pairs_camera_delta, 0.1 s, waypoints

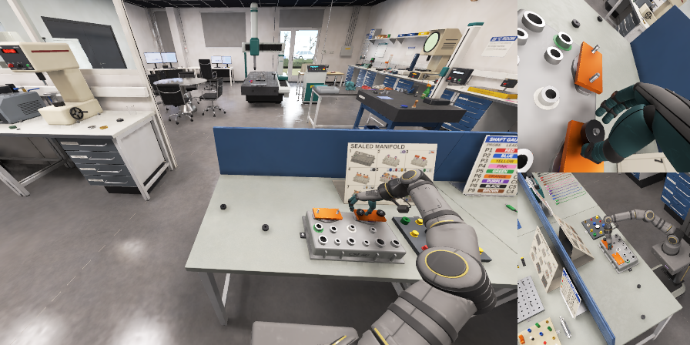R 406 154 699, 0 80 59, -85 -31 43, 38, tips 11 11 104, 20 62 105, 5 62 105. Base. Camera 638, 0 -81 -59

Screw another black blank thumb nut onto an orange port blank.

position x=-5 y=+6 z=-8 rotation rx=-0.1 ry=+0.0 rz=+0.0 grip=-6 thumb thumb_x=+1 thumb_y=+6 thumb_z=+0 index index_x=+1 index_y=+0 index_z=+0 middle middle_x=+0 middle_y=-1 middle_z=+0 | base forward=+0 left=+0 turn_left=+0.0
